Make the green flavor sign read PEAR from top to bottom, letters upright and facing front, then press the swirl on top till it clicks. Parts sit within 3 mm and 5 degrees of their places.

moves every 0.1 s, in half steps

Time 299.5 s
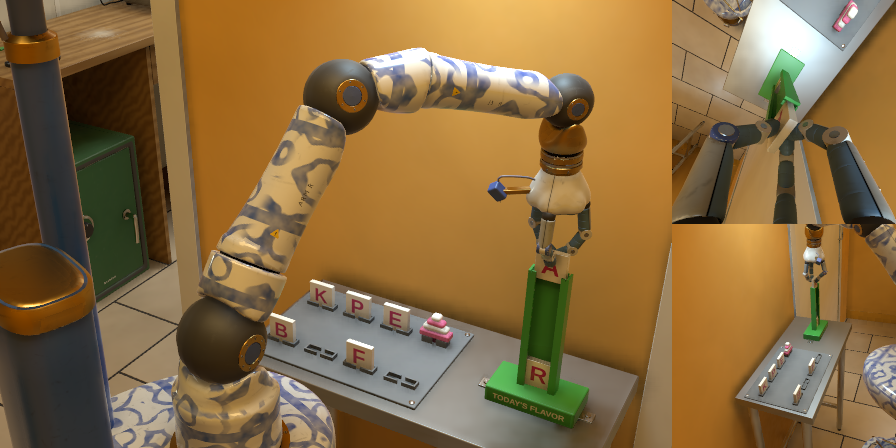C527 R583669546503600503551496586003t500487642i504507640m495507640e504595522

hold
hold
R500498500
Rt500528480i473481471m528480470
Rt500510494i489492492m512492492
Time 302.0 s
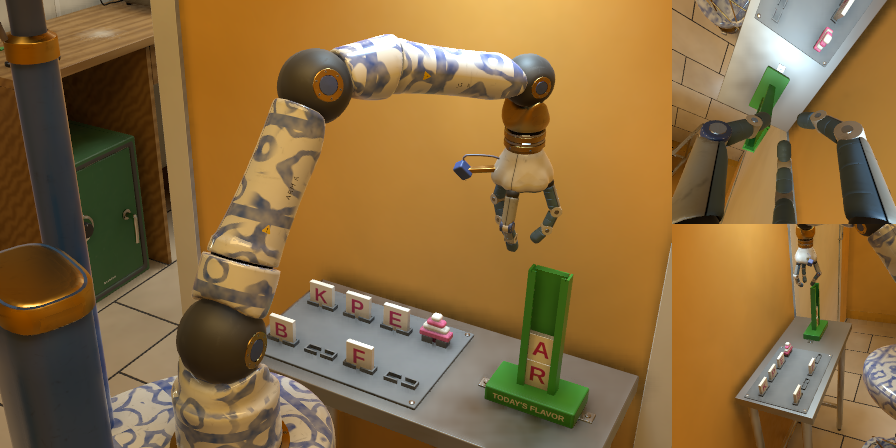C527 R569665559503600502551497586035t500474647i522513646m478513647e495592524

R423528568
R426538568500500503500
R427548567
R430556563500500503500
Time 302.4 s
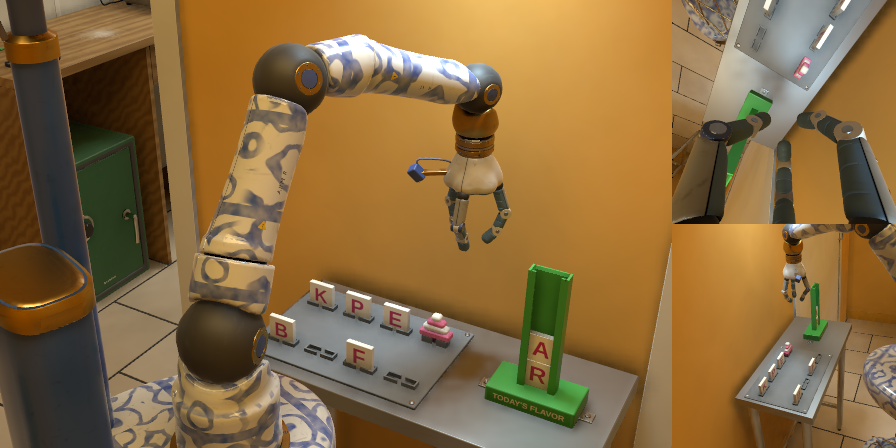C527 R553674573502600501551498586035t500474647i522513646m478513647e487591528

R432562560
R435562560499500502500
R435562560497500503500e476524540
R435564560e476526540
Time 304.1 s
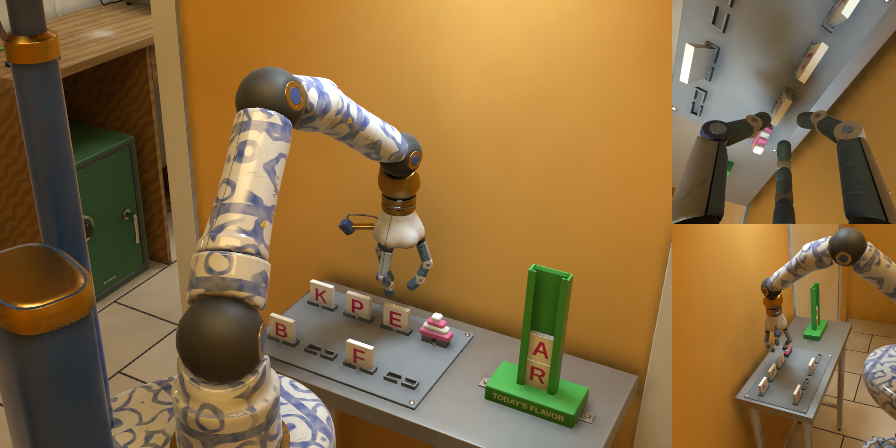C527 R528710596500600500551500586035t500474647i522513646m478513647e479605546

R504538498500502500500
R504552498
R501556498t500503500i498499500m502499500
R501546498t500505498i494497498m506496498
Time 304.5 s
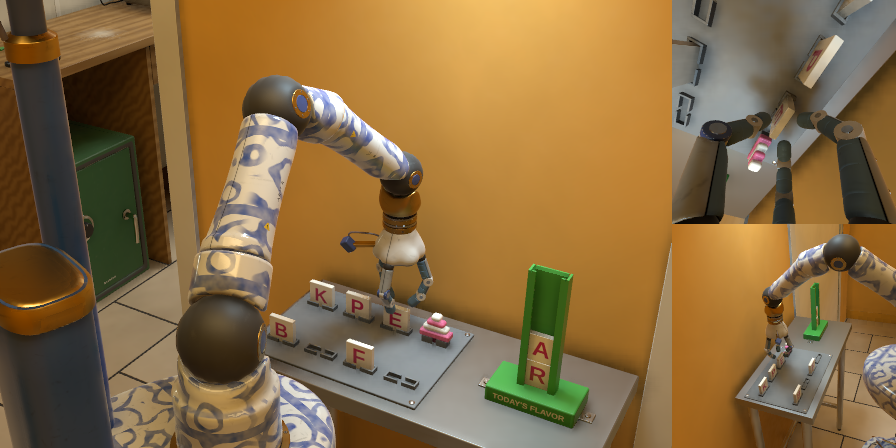C527 R529720596500600500552500586034t500475647i522513646m478513647e481610550

R500530500t500520490i476486486m524486486
R500514500t500502500i498499500m502499500
Rt500511496i486492493m514492493
R500502500t500517491i485489490m515489489
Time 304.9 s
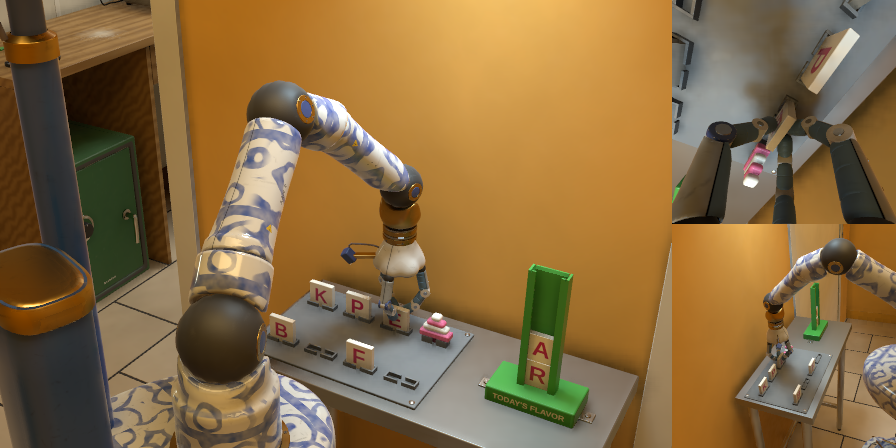C527 R529724596500600500552500586012t500483644i510507642m490507642e482612551

Rt500521487i478486482m523486481
Rt500528480i473482473m527482472
Rt500531477i470480467m530480467
Rt500533474i468479462m532479462
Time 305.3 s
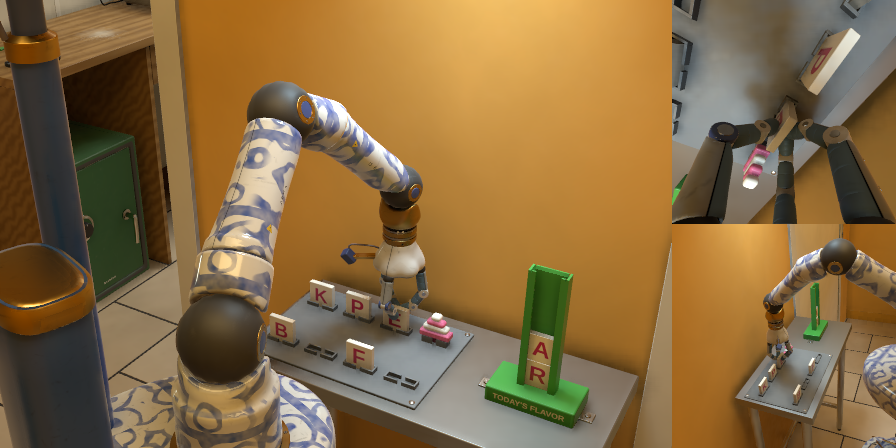C527 R529724596500600500552500586004t500486643i505506640m494506640e482612551

Rt500535472i466477459m534477459
Rt500535472
Rm534477458
hold
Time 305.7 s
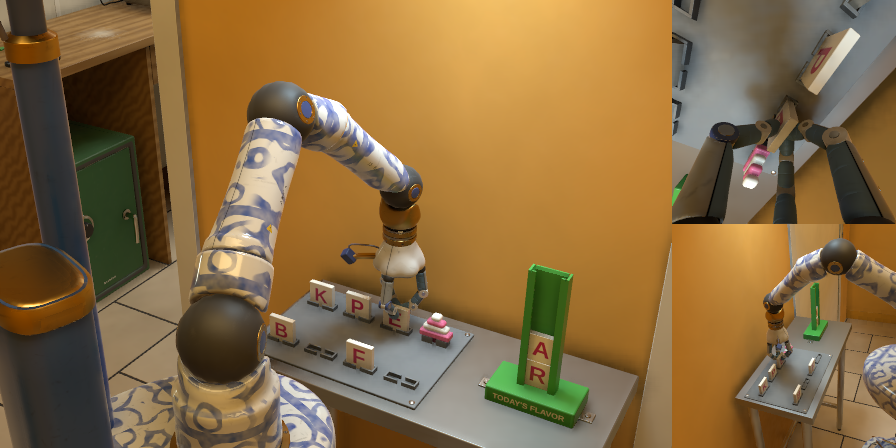C527 R529724596500600500552500586003t500487642i504507640m495507640e482612551

hold
R498480499
R498454499
R501424498e484468479
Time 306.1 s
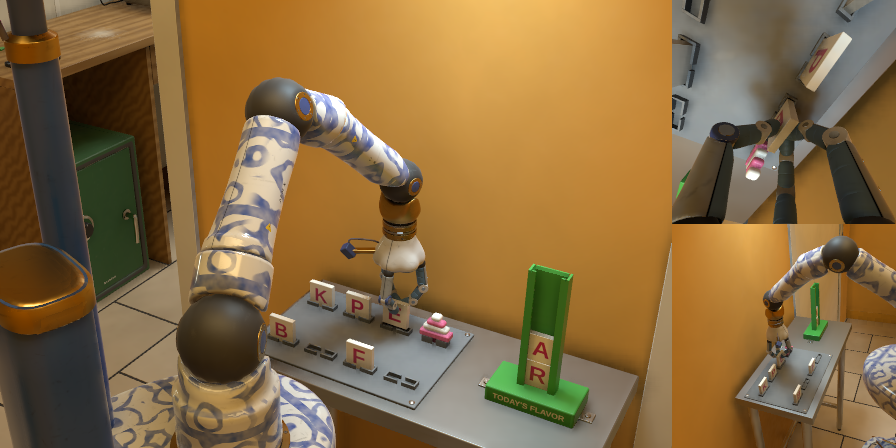C527 R529720596500600500552500586003t500487642i504507640m495507640e481609549

R507404495e482462472
R515394486499500502500
R525396477
R538402464499498502500
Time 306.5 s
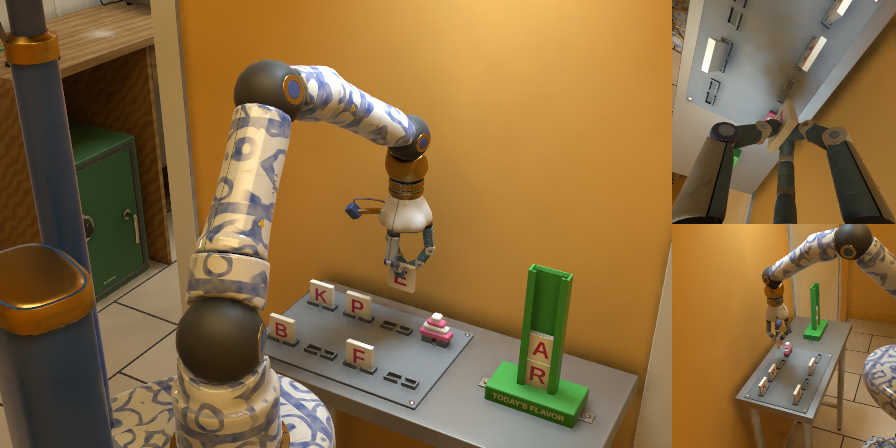C527 R531701594500600500552500586003t500487642i504507640m495507640e479600542

R548410457
R557420449
R561424444
R564428441500498503500
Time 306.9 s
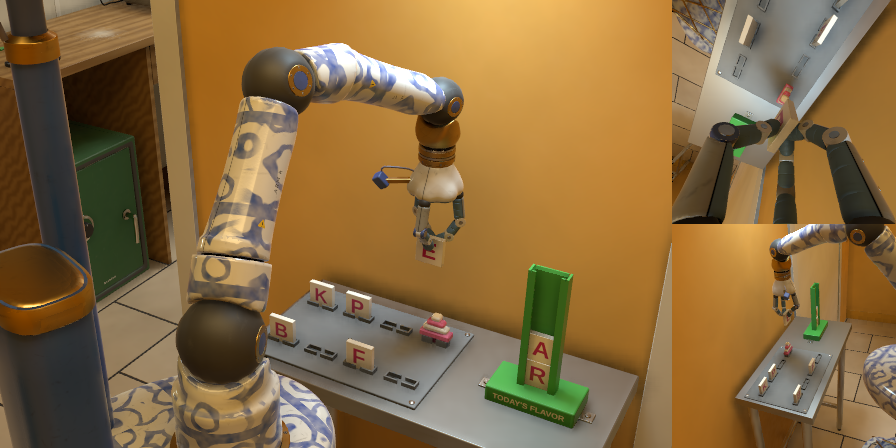C527 R543680583499600500551500586003t500487642i504507640m495507640e484594533

R564428441
R564430441e524492478
R565434440e526496482
R569442438500498500500e534502485
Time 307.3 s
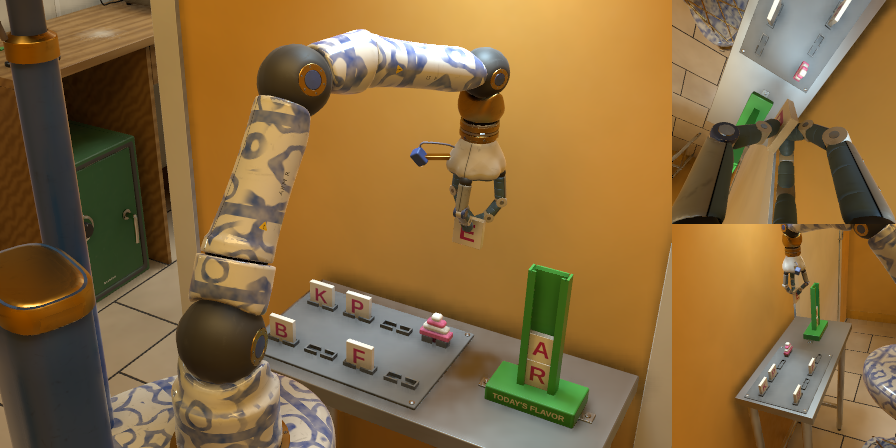C527 R557665570498600501550500587003t500487642i504507640m495507640e490592527

R574454432
R578470427
R579486426499498502500
R574498432
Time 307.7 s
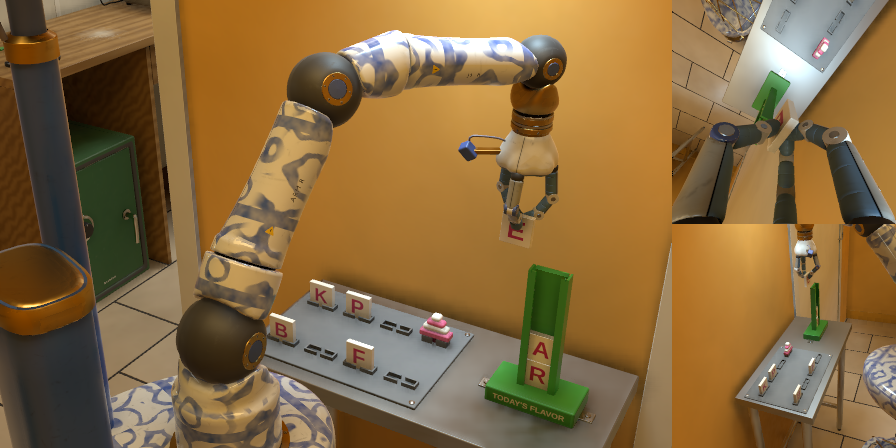C527 R574658555497600501549501587003t500487642i504507640m495507640e500594524

R561506444
R538512464
R519518484
R505514497
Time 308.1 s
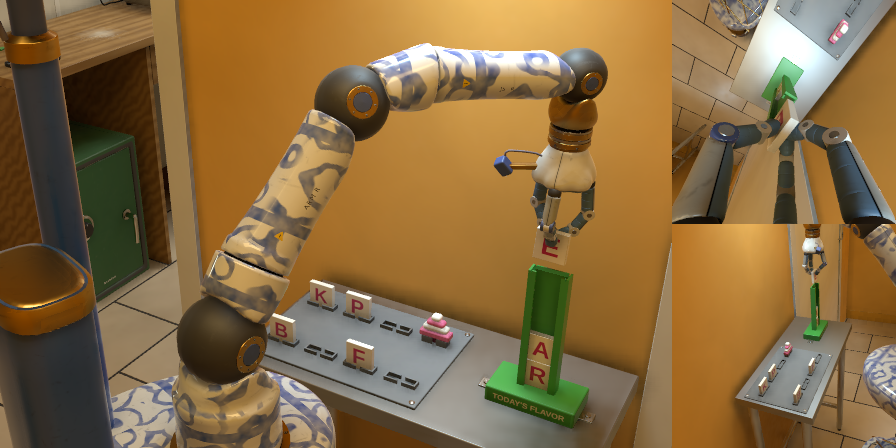C527 R583660546496600501548501587003t500487642i504507640m495507640e507597522

R501506498
hold
hold
hold
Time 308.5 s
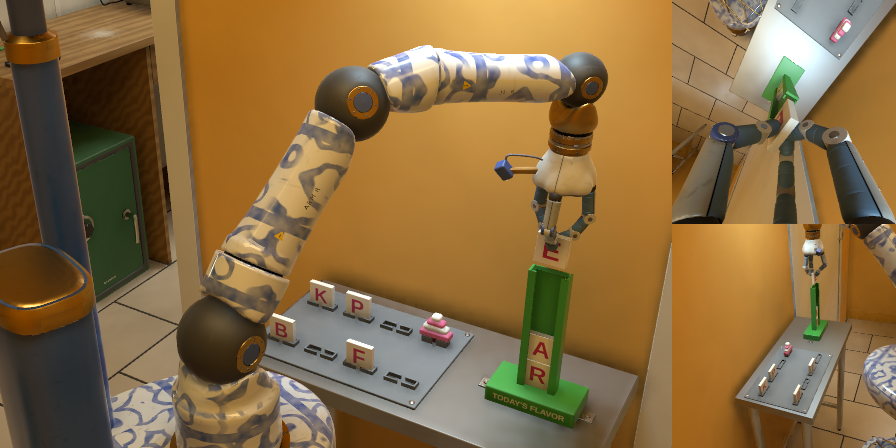C527 R583661546497600501549501587003t500487642i504507640m495507640e507597522

R501508498502502494500
R501518498505502488500
R500524497503502490500
R498526499
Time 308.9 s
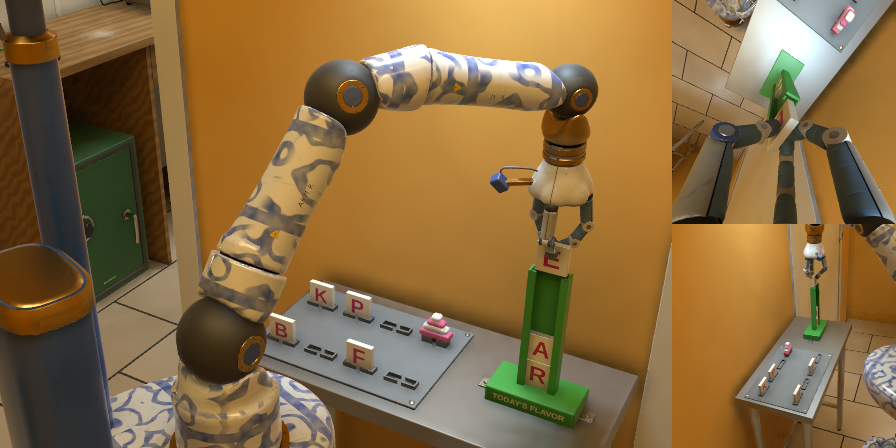C527 R583665546503600503550496587003t500487642i504507640m495507640e504595522

R500528500
R500528500
R500518500
hold
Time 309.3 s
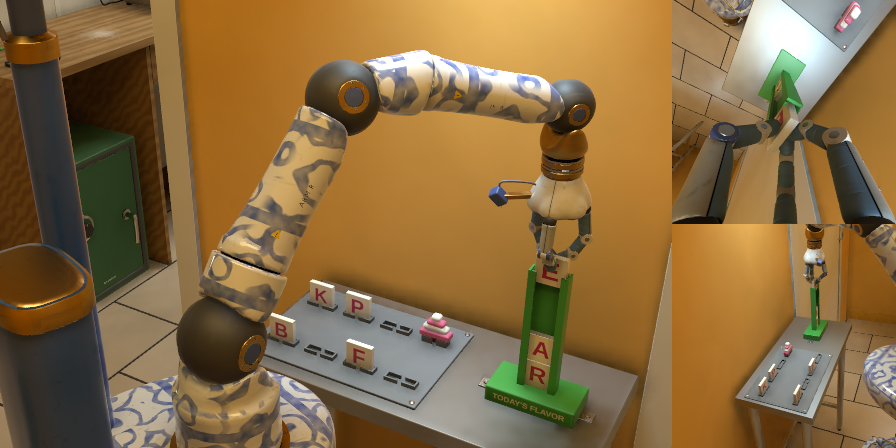C527 R583670546503600503550496587003t500487642i504507640m495507640e504595522

hold
hold
Rt500519488i480486482m521486482
Rt500500501i499500500m501500500
Rt500499500i501500500m499500500
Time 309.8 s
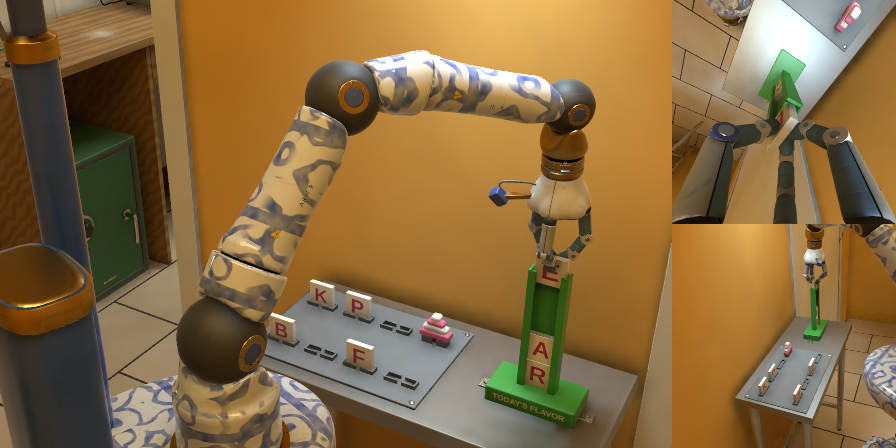C527 R583670546503600503550496587006t500485644i505508641m494507641e504595522

Rt500499500i501501500m499501500
Rt500499498i501500499m499500499
Rt500499499i501501500m499501500
Rt500497499i502501500m498501500
hold
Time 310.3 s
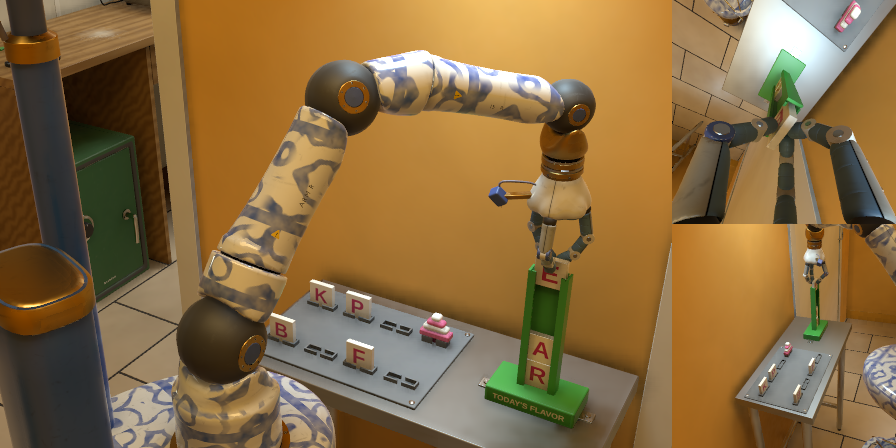C527 R583670546503600503550496587011t500483642i508509641m492509641e504595522

Rt500498501i503501501m497501501
Rt500497502i508502503m492503503
Rt500495503i511503504m490503504
Rt500495503i510503504m491503504
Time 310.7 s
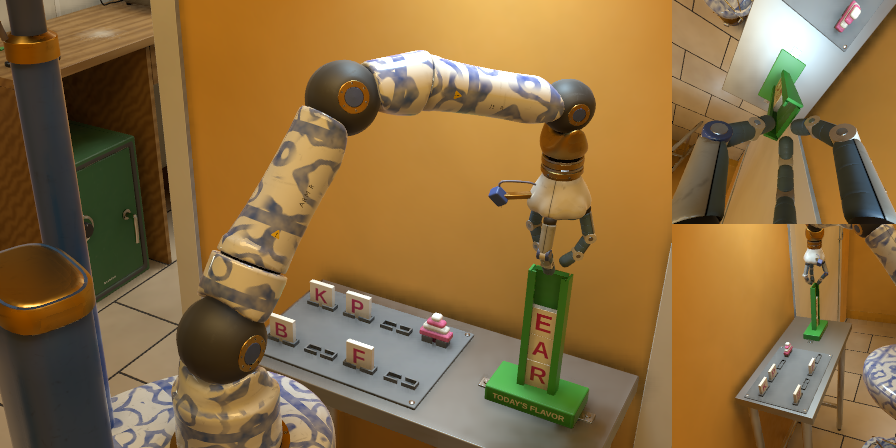C527 R583670546503600503550496587022t500479644i514511643m485511644e504595522

Rt500496502i507502503m493502502
Ri504501502m496501501
hold
R499490502t500499500i502500500
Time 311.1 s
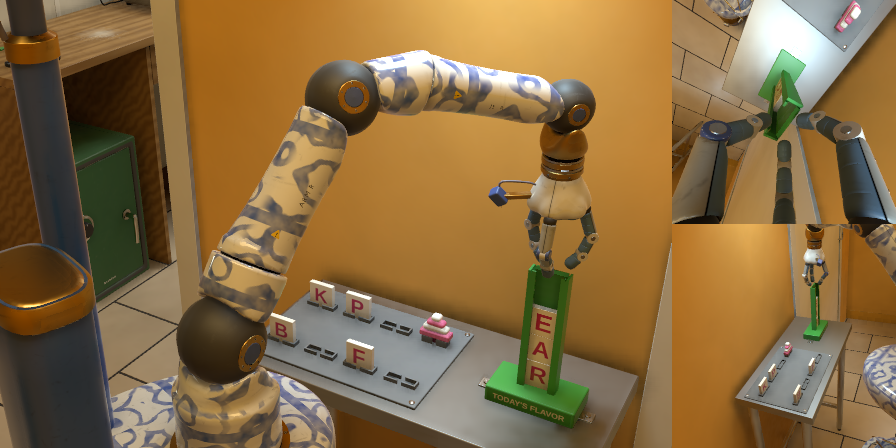C527 R583670546503600503550496587034t500475646i521513646m479513646e504595522

R496474502
R479468516
R453474539e465486510
R433488556499500502500
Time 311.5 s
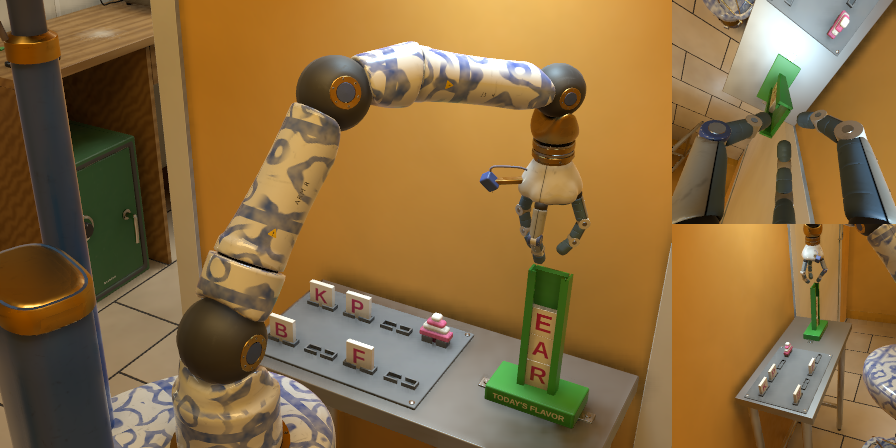C527 R578665550503600503550496587035t500474646i522513646m478513646e500593522

R423502565
R423514565
R423522565500500503500
R423530565
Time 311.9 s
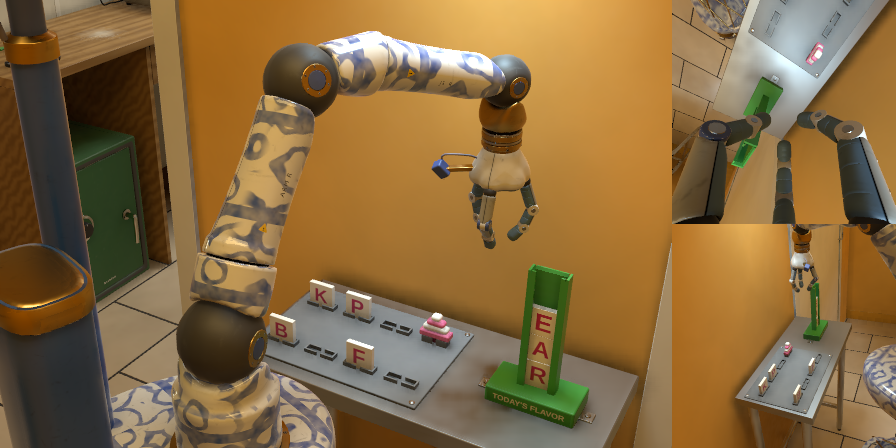C527 R562667564502600502550497587035t500474646i522513646m478513646e490590525

R425536562499502502500
R427540561
R428542559e468508525
R428544559500500503500e470510529
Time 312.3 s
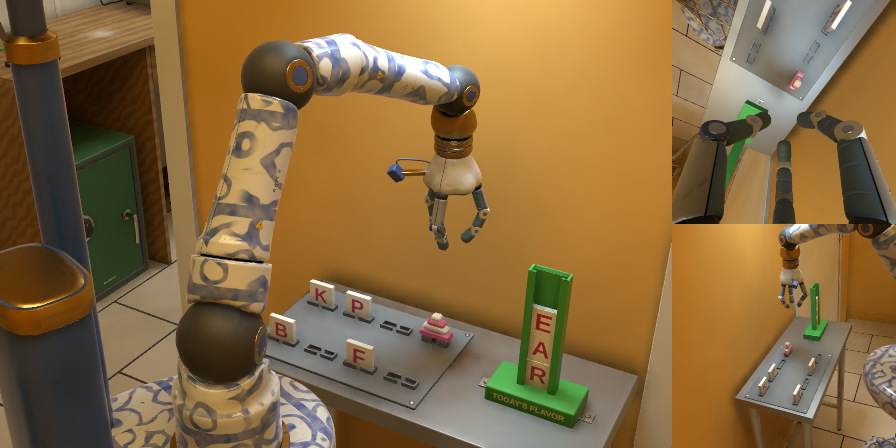C527 R546676577502600501551498586035t500474646i523513646m478513646e483591529

R428546559
R429546561
R429546561499500502500
R428546559
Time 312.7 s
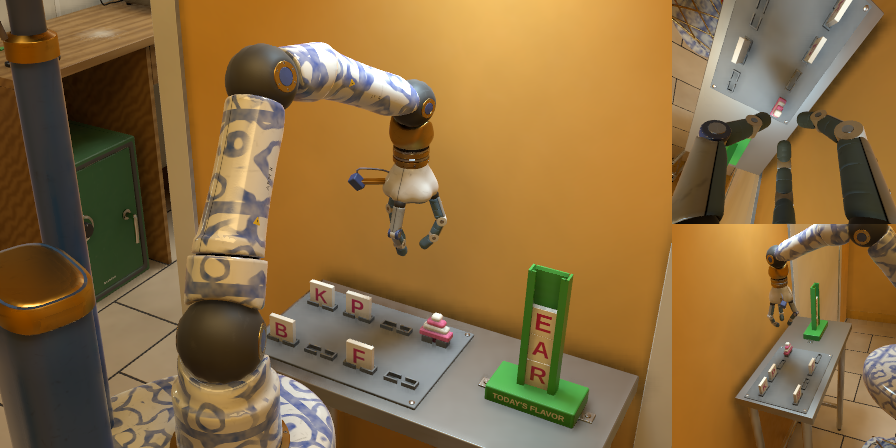C527 R530686590501600500551499586035t500474646i523513646m478513646e477594535

R428546559
R431548556502500501500
R435554555
R447562544e479536537
